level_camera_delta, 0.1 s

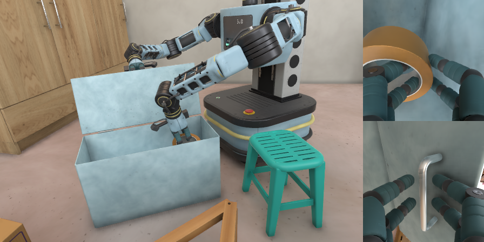R -186 235 931, 21 45 -87, 10 -89 -44, 22, tips 19 -19 131, 19 19 131, -19 19 131, -19 -19 131. L -34 426 807, 14 92 37, -36 -30 88, 11, tips 19 12 129, 19 -15 131, -19 -13 130, -19 13 130. Camera 640, -3 40 91, 100 8 0

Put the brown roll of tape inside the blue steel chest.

R500500500500500500501t500500500i500500500m500500500r500499500 L506573499497502499489t500487494i500527486m500525486r500476488
